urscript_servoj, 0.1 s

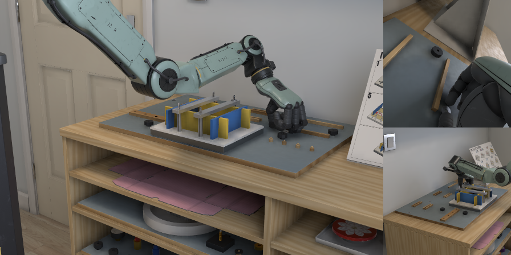R joints 0 39 62 -39 -97 82, 732 -127 13, 1 -3 -100, 5 -100 3, 5, tips 22 38 129, 24 72 131, 7 53 90, -13 48 80. Torso joints 590. Base. Camera -442 -1012 495, 64 70 -31, 74 -68 0
servoj([-0.0045, 0.6727, 1.0862, -0.6840, -1.6842, 1.4243])
rq_move(244)
set_thumb([0.022, 0.038, 0.129])
set_index([0.024, 0.072, 0.131])
set_middle([0.007, 0.053, 0.090])
set_ring([-0.013, 0.048, 0.080])
set_torso([0.590])
set_base([0.000, 0.000, 0.0000])

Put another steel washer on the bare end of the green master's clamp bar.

servoj([-0.0050, 0.6733, 1.0802, -0.6833, -1.6828, 1.4254])
rq_move(254)
set_thumb([0.022, 0.040, 0.129])
set_index([0.025, 0.067, 0.131])
set_middle([0.008, 0.053, 0.089])
set_ring([-0.013, 0.049, 0.079])
set_base([0.000, 0.000, -0.0003])
